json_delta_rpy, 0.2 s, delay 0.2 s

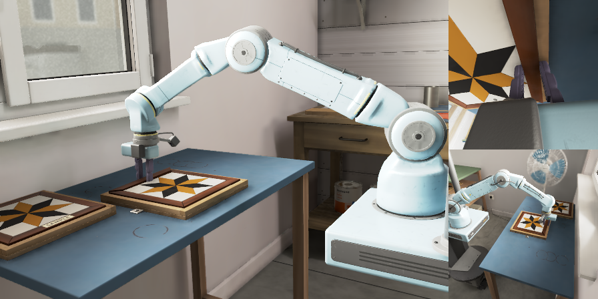R 699 171 818, 1 3 -100, 100 -1 1, 24. Camera -136 1040 1146, 54 -81 -22, -83 -55 -4

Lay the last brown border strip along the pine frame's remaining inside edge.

{"arm": {"position": {"x": 0.0, "y": -0.1, "z": 0.0}, "rotation": {"roll": 0.3, "pitch": -0.2, "yaw": 0.0}, "grip": 0.25}}
